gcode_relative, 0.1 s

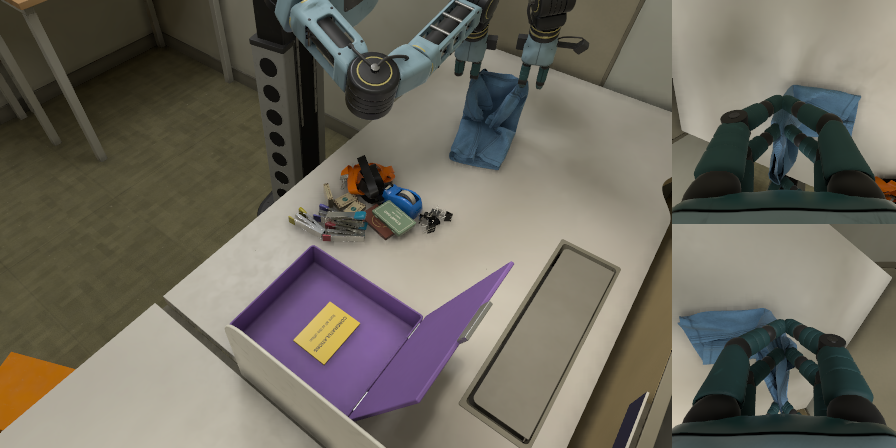R 398 16 913, -1 38 -93, -17 91 38, 0, tips 19 -4 131, 19 6 133, -19 9 132, -19 -7 132. L 545 31 921, 6 23 -97, 12 -97 -22, 0, tips 19 3 131, 19 -7 132, -19 -9 132, -19 7 130. Base. Camera 611 -1036 1563, -31 56 -77, 88 48 0

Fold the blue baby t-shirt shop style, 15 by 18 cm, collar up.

T1 G91 G1 X1.6 Y-11.0 Z-0.4 A1.0 B0.1 C0.0 S0.0
T2 G91 G1 X1.1 Y-12.0 Z0.3 A0.6 B-0.5 C-0.2 S0.0
